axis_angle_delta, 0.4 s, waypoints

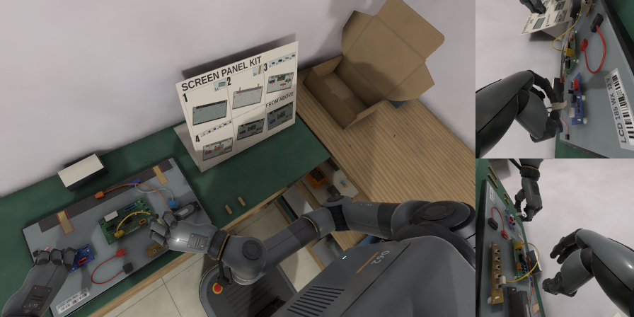R 409 189 111, 76 13 -63, 34 75 57, 42, tips 16 18 124, 26 76 124, 6 76 125, -13 41 66. L 479 445 56, 70 7 -71, -40 87 -30, 2, tips 18 -32 107, 25 -58 109, 6 -44 68, -13 -41 60. Base. Camera 280 196 733, 27 -38 -89, -54 -82 18

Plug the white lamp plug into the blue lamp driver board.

right position: 0.0 0.1 0.0; rotation: -0.99 -0.15 0.04 0.6; gripper: 4.1; thumb: 0.0 -0.1 -0.1; index: 0.0 -0.1 0.1; middle: 0.0 0.0 0.0; ring: 0.0 0.0 0.0
left position: 0.0 0.1 0.0; rotation: 0.31 -0.86 -0.41 8.3; gripper: 0.0; thumb: 0.1 -0.2 -0.1; index: 0.0 0.3 -0.1; middle: 0.0 0.0 0.0; ring: 0.0 0.0 -0.1
base: 0.0 0.0 0.0
